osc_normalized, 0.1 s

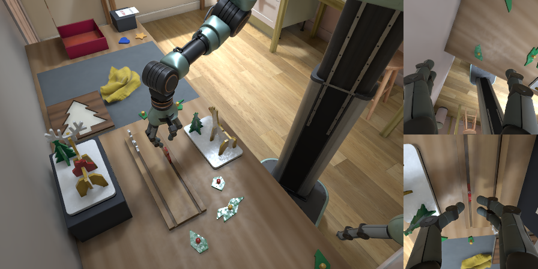R 415 -378 113, 6 -3 -100, 91 -42 6, 22, tips 0 -20 145, 12 19 147, -12 19 147. L 470 219 247, 0 0 -100, 0 -100 0, 126, tips 0 75 145, 12 -74 147, -12 -74 147. Base. Camera 778 23 762, -53 -37 -76, -58 81 0

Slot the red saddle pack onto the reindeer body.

[0.001, 0.002, -0.080, 0.000, 0.000, 0.000, 0.66, 0.000, 0.000, 0.000, 0.000, 0.000, 0.000, 0.000, 0.000, 0.000, 0.000, 0.000, 0.000, 0.000, 0.000, 0.000, -1.00, 0.000, 0.000, 0.000, 0.000, 0.000, 0.000, 0.000, 0.000, 0.000, 0.000, 0.000, 0.000]
